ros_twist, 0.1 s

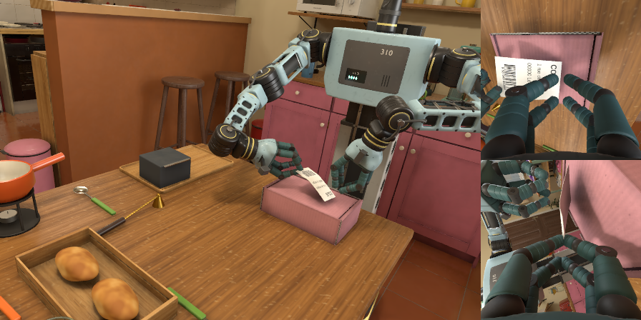R 464 -55 146, -63 72 -28, 1 -35 -94, 0, tips 19 -1 128, 19 8 129, -19 6 130, -19 -3 130. L 469 78 135, -2 -34 -94, 7 94 -34, 6, tips 19 11 131, 19 -11 131, -19 -11 131, -19 11 131. Base. Camera 1305 266 521, -79 -47 -39, -55 83 10

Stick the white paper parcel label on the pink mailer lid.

right_twist: {linear: {x: 0.009, y: 0.007, z: -0.117}, angular: {x: -0.49, y: -0.53, z: 0.10}}
right_gripper: {position: 0.000}
right_thumb: {thumb_x: 0.000, thumb_y: 0.000, thumb_z: 0.000}
right_index: {index_x: 0.000, index_y: 0.000, index_z: 0.000}
right_middle: {middle_x: 0.000, middle_y: 0.000, middle_z: 0.000}
right_ring: {ring_x: 0.000, ring_y: 0.000, ring_z: 0.000}
left_twist: {linear: {x: -0.002, y: -0.042, z: -0.066}, angular: {x: 0.00, y: 0.00, z: 0.00}}
left_gripper: {position: 0.006}
left_thumb: {thumb_x: 0.000, thumb_y: 0.000, thumb_z: 0.000}
left_index: {index_x: 0.000, index_y: 0.000, index_z: 0.000}
left_middle: {middle_x: 0.000, middle_y: 0.000, middle_z: 0.000}
left_ring: {ring_x: 0.000, ring_y: 0.000, ring_z: 0.000}
cmd_vel: {linear: {x: 0.000, y: 0.000}, angular: {z: 0.00}}
